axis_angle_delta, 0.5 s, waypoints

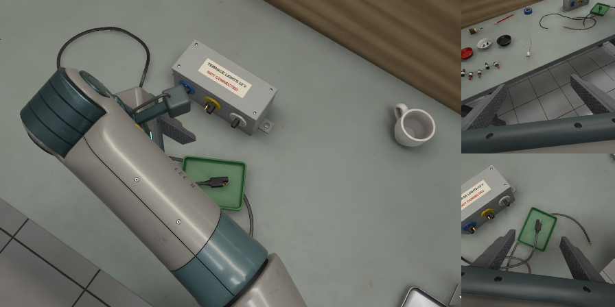R 440 -609 931, -2 -43 -90, -100 5 0, 90. L 562 66 1031, 34 -68 -65, -90 -45 -1, 128. Camera 246 -586 1564, 31 -13 -94, -21 -98 7

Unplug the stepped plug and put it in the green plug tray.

right position: 0.0 0.3 0.3; rotation: 1.00 0.01 -0.02 1.1
left position: 0.0 0.0 0.0; rotation: -0.75 -0.66 -0.01 0.1
